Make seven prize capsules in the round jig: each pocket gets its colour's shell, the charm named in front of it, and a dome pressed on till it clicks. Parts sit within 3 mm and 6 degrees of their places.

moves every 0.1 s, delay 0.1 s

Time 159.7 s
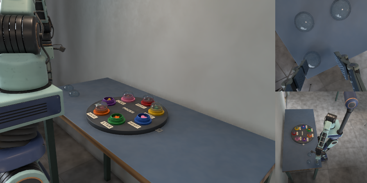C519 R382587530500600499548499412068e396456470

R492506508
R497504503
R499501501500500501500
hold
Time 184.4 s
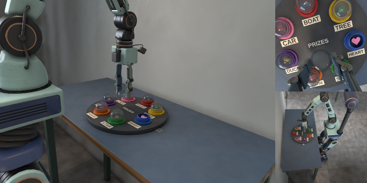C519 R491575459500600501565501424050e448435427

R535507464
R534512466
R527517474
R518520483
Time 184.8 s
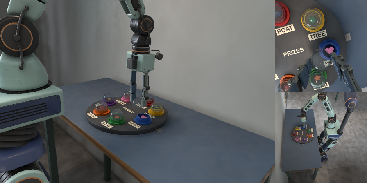C519 R505580445499600500565501424050e458438423

R508517492
R503512497
R501506500
R500502500
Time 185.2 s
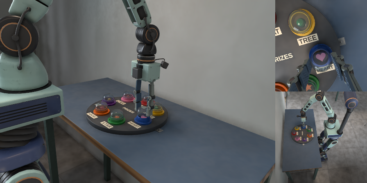C519 R507586442500600500565500424052e462441424

hold
hold
R500503501
R500505501500500501500
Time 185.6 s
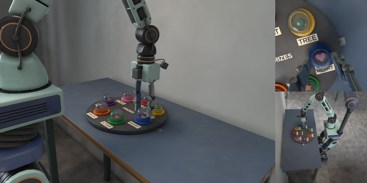C519 R507586442500600500565500424054e463442424

R500505501
R500503500
hold
hold
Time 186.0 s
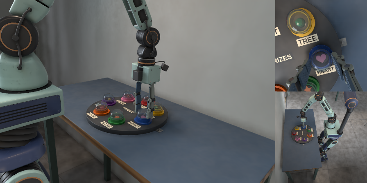C519 R507587443499600500565500424054e464443425

hold
R500501500
R500502500
R500503500
R500502500
hold
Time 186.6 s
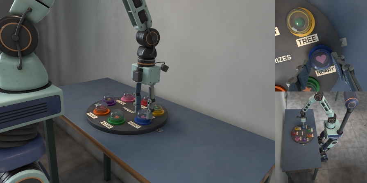C519 R507588443499600500565500424054e465443425

hold
R500503500
R500505500500500499500
R500507500
R500508500
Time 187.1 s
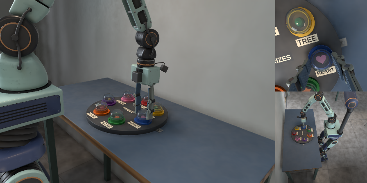C519 R507589443500600500565500424054e465443425

R500508500
hold
R500505500
R500501500500500500510
R500500500500500500509
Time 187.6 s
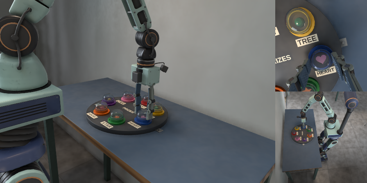C519 R507589443500600500565500424054e465443425

hold
hold
hold
hold
hold
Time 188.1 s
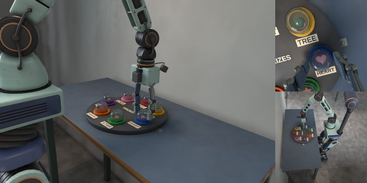C519 R507589443500600500565500424063e465443425

R500491500
R499482500
R497471501
R494462503500500500527
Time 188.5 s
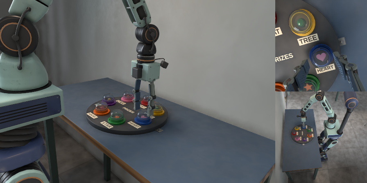C519 R506582443500600500565500424063e459439423

R488454507
R482452510
R475456513500499501500
R470459516
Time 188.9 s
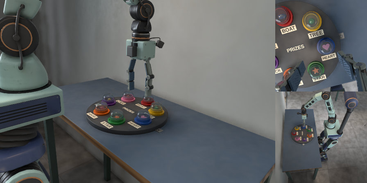C519 R499562447501600500566500425090e441431418

R465463518
R463468519
R467474517
R475481513499499501500
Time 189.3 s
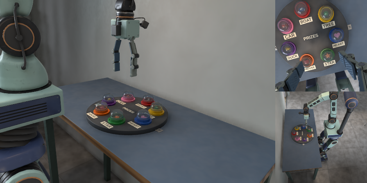C519 R484547455501600500566500425090e425426412

R484487509
R490492506500500501500
hold
R499499500
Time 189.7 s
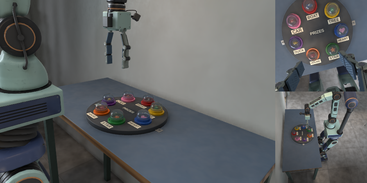C519 R479543457500600500566500425090e421426410

R500500500
hold
hold
hold
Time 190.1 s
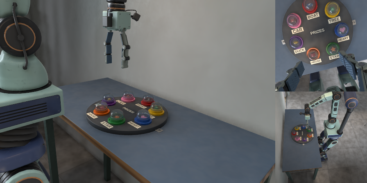C519 R479543457500600500566500425090e421426410

hold
hold
hold
hold
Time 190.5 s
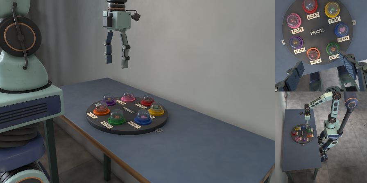C519 R479543457500600500566500425090e421426410

done
